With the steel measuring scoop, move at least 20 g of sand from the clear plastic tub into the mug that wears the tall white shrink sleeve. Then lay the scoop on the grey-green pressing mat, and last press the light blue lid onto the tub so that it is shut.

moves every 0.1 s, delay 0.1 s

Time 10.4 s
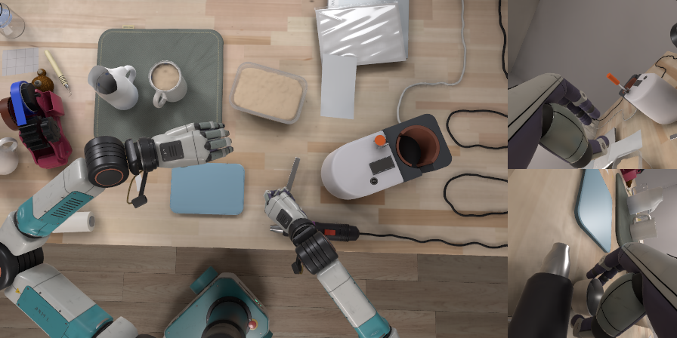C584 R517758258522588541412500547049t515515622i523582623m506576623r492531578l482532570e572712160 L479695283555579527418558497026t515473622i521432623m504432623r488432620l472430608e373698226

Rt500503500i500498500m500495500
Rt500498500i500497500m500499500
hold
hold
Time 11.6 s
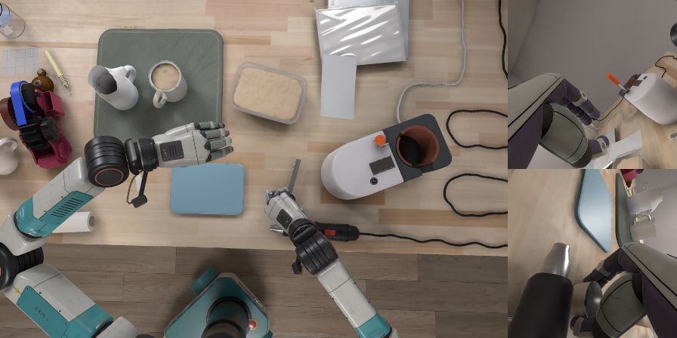C584 R517758257522588541412500547043t515513623i524569624m506572623r492531578l482532570e572712160 L480695283555579527418558497026t515473622i521432623m504432623r488432620l472430608e373698226

Rt502526493i498487497m500489496r500499496l502499496
Rt502526493i498485496m500487496r500499496l502499496
Rt502522495i498487497m500489497r500499496l502500496
Rt501518497i499488498m500491498r500499496l501499496 L499499500
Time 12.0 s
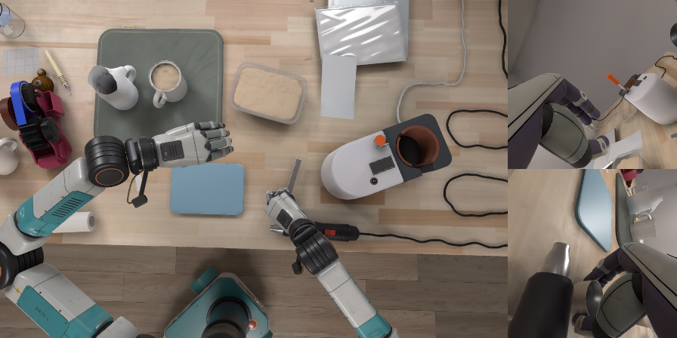C584 R517758257522588541412500547039t515517622i524570623m506570622r492530575l483531566e572712160 L480695283555579527418558497026t515473622i521432623m504432623r488432620l472430608e373698226

Ri499489498r500499496l501499496
Rt501519496r500499496l500499496
R500499500r500499496 L501500499
R500495499r500499496e502495500 L504500496
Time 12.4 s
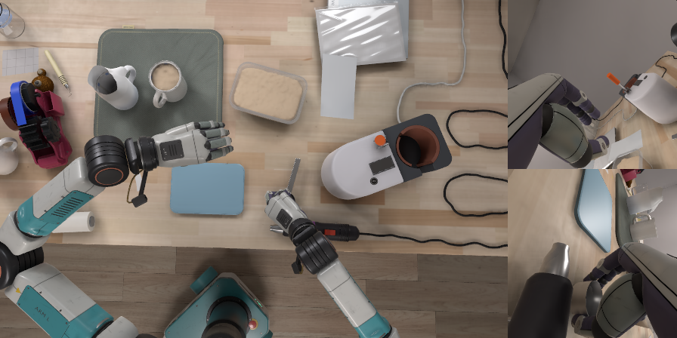C584 R517758258522588541412500547039t515516622i524569623m507570623r492529570l484530561e572712160 L480695283555579527418558497026t515473622i521432623m504432623r488432620l472430608e373698226

R500491499r500499496l500501498e502492501 L511500495
R502486500501499502500 L522501493
R502481501502497505500 L530501489
R504477500502495509500t502519496r500501498 L537502485
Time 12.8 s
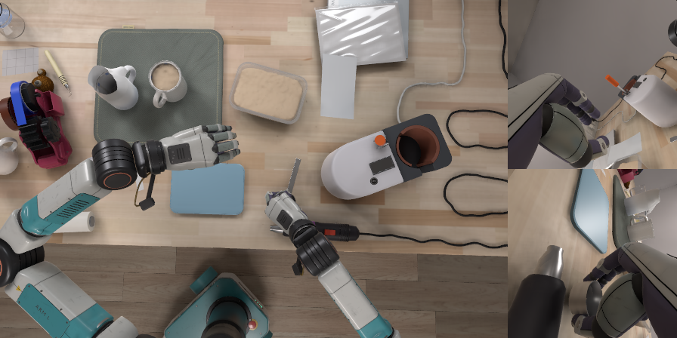C584 R517755257521588542412499547039t515516622i524569623m507570623r492528566l483530558e573710159 L485696281555579527418558497026t515473622i521432623m504432623r488432620l472430608e374697228

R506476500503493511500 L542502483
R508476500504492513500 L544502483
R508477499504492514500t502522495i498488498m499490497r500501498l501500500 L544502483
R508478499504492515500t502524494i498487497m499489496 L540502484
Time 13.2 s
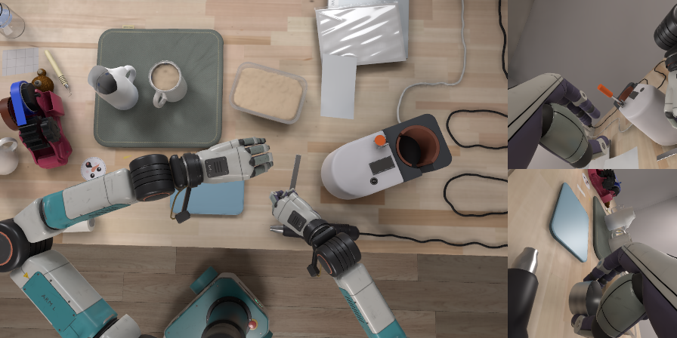C584 R519743258499588547409480536039t516516622i524569623m507570623r492528565l483531557e576713155 L505697274555579527418557497026t515473622i521432623m504432623r488432620l472430608e385690240

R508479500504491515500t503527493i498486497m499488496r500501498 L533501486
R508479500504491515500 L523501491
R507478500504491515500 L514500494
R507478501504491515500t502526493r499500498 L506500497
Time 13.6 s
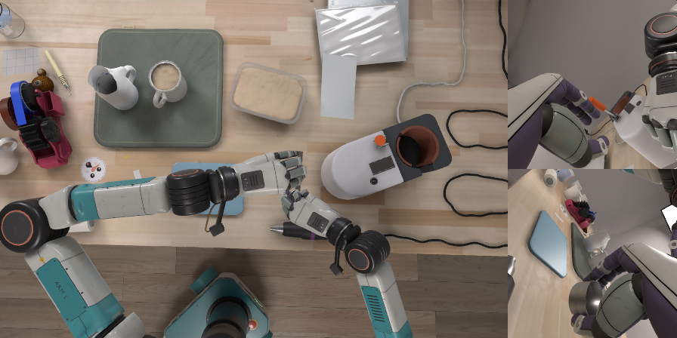C584 R522734258473582551412457522038t516516622i524569623m506569623r493529564l483531557e574720154 L518698269555579527418558497026t515473622i521432623m504432623r488432620l472430608e392688246

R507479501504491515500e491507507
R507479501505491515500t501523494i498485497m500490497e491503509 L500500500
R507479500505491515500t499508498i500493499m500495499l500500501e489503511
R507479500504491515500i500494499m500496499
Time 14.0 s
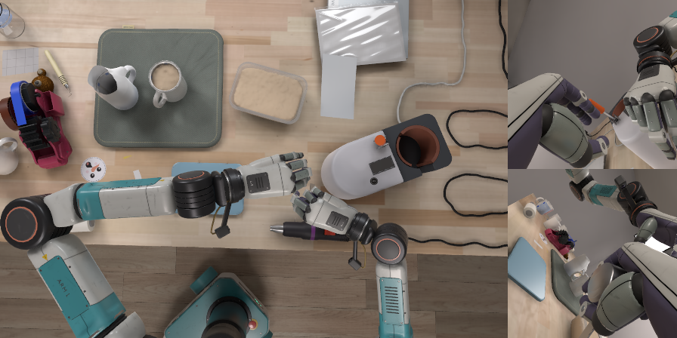C584 R524724258448569550422437507002t518540616i522555620m506557619r492529564l483531556e569722158 L519698269555579527418558497026t515473622i521432623m504432623r488432620l472430608e393688246

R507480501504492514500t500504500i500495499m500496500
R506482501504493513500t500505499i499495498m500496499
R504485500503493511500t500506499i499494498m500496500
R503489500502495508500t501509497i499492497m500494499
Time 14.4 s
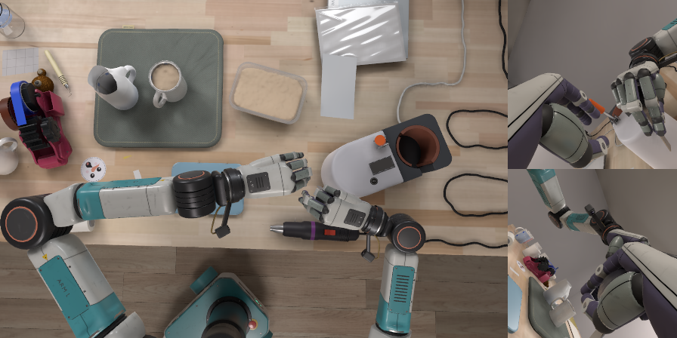C584 R527715258429553547437422494000t517542617i522552620m506552618r492529564l483531557e564721164 L519698269555579527418558497026t515473622i521432623m504432623r488432620l472430608e393688246

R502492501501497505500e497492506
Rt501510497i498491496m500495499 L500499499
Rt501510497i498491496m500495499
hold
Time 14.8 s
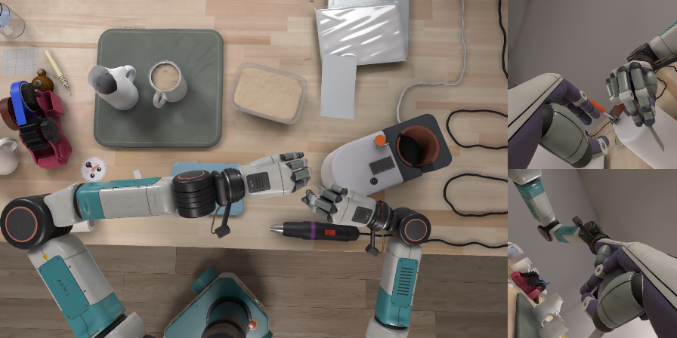C584 R527712259424548544443418491000t517543617i523552620m506549619r492529564l483531557e563719166 L519698269555579527418558497026t515473622i521432623m504432623r488432620l472430608e393688246

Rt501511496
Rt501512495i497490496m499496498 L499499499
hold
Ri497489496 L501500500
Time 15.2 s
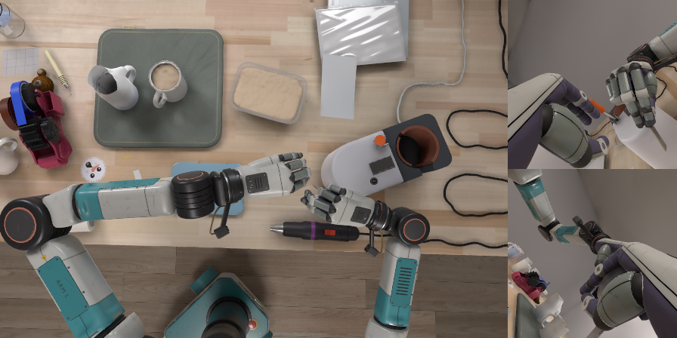C584 R527712259424548544443419491000t517543618i523552620m506548619r492529564l483531557e563720166 L519698269555579527418558497026t515473622i521432623m504432623r488432620l472430608e393688246

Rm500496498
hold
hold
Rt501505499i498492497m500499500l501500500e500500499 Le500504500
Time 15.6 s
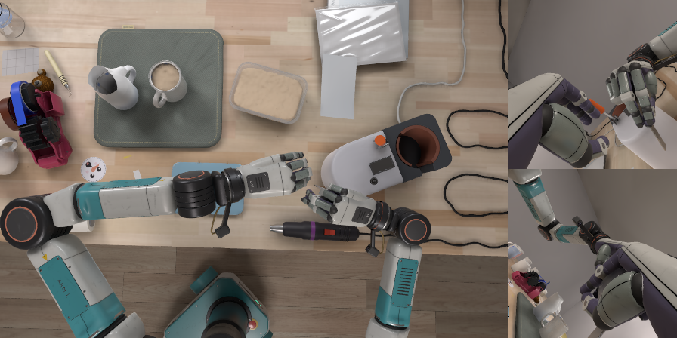C584 R527712259424548544443419491000t517544618i523553621m506547619r492529564l483531557e563720166 L519698269555579527418558497026t515473622i521432623m504432623r488432620l472430608e393688246

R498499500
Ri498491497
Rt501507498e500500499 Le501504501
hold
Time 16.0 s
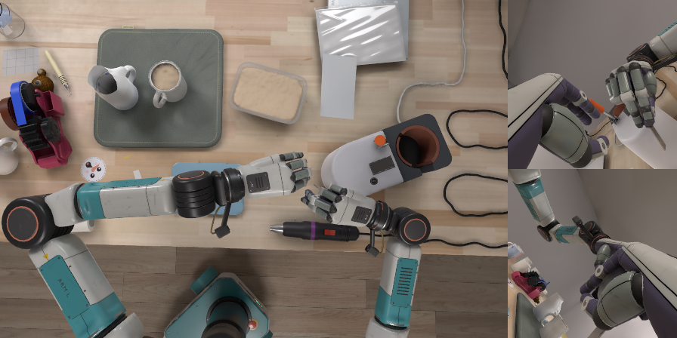C584 R527712259424548544443419491000t517542619i524553621m506548620r492529564l483531556e563719166 L519698269555579527418558497026t515473622i521432623m504432623r488432620l472430608e393689246

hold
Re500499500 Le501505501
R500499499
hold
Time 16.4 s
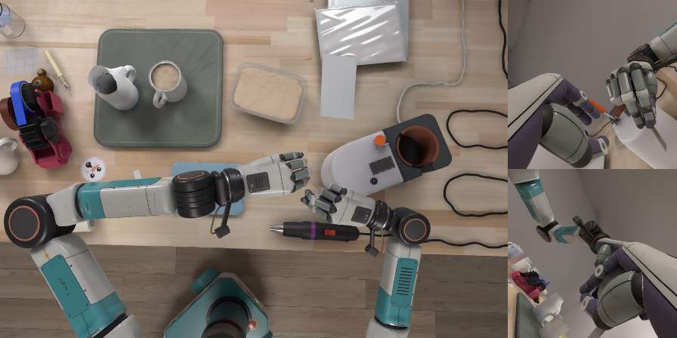C584 R527712259424548544443419491000t518542619i524553621m506548620r492529564l483531556e563719166 L519698269555579527418558497026t515473622i521432623m504432623r488432620l472430608e393691247

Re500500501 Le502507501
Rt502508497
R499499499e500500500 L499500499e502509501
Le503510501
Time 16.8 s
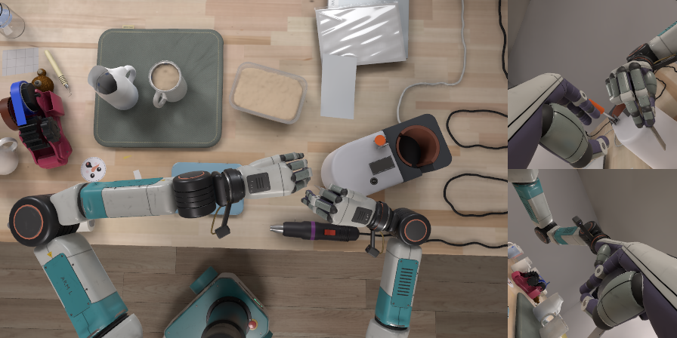C584 R527712258424548544443419491000t518542619i524553621m506548620r492529564l483531556e563719166 L519698268555579527418558497026t515473622i521432623m504432623r488432620l472430608e394693247

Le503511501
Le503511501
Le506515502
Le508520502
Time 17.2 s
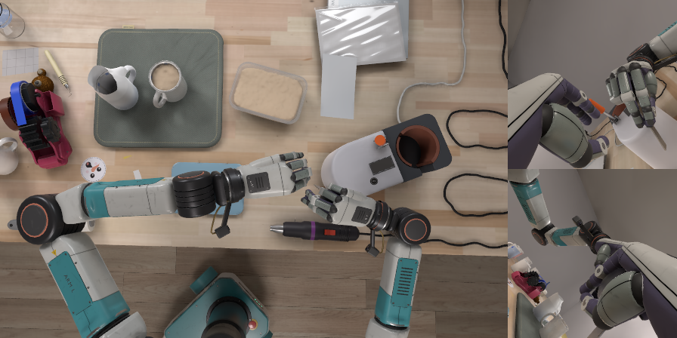C584 R527712259424548544443419491000t518543618i524553621m506548620r492529564l483531556e563719166 L519698269555579527418558497026t515473622i521432623m504432623r488432620l472430608e395697247

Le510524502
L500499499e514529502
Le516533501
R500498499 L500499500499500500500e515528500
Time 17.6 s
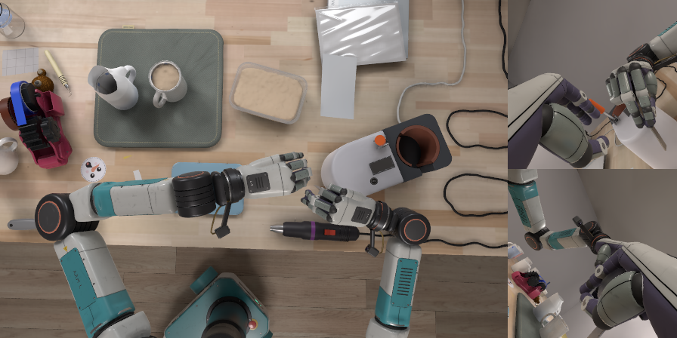C584 R527712259424548544443419491000t518543618i524553621m506548620r492529564l483531556e563719166 L519698269555579527418558497026t515473622i521432623m504432623r488432620l472430608e401712248

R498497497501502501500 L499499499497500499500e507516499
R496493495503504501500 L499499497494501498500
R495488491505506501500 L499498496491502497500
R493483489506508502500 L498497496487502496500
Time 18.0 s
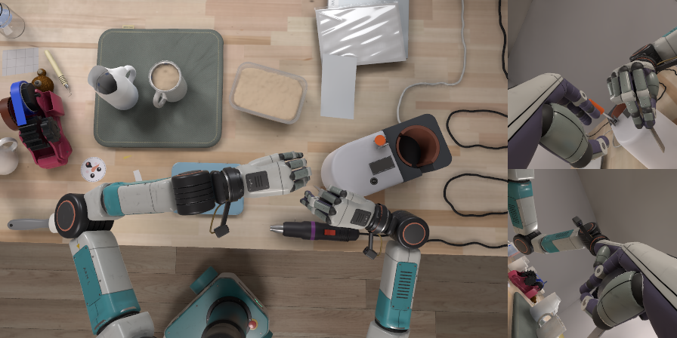C584 R526711258425547547443418491000t518543618i524553621m506548620r492529564l483531556e565722163 L519698268556579523419559495026t515473622i521432623m504432623r488432620l472430608e403716248

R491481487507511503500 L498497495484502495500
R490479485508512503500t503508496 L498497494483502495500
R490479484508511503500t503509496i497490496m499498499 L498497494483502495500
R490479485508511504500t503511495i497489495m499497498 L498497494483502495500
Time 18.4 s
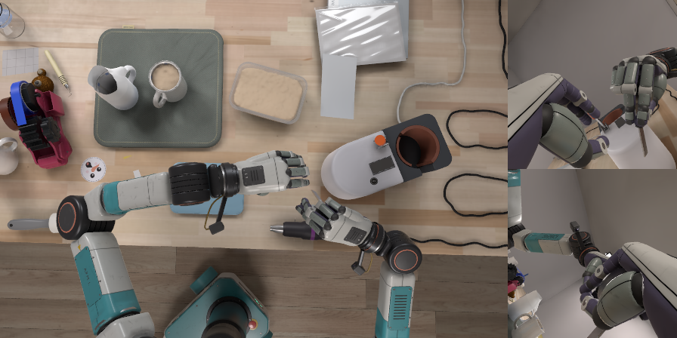C584 R523703253433539563444417491000t518543618i524553621m506548620r492529564l483531556e569730153 L518697266562578503423562484026t515473622i521432623m504432623r488432620l472430608e403719247

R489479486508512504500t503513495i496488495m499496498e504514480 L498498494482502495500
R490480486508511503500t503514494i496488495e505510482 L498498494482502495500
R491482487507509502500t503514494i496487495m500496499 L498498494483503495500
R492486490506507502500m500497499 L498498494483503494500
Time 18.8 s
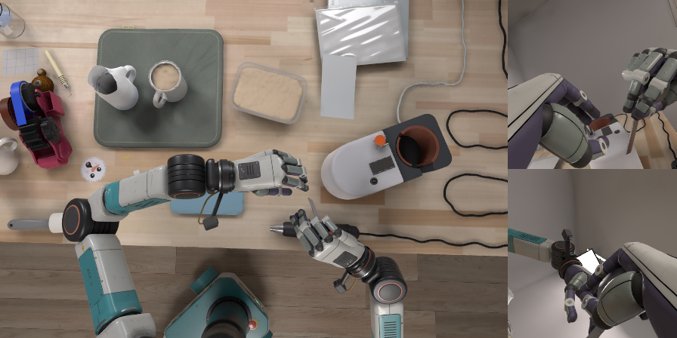C584 R519692247444526579447416491000t519545618i524553621m505545619r492529564l483531556e572737143 L518695262569569478428561468026t515473622i521432623m504432623r488432620l472430608e404725245

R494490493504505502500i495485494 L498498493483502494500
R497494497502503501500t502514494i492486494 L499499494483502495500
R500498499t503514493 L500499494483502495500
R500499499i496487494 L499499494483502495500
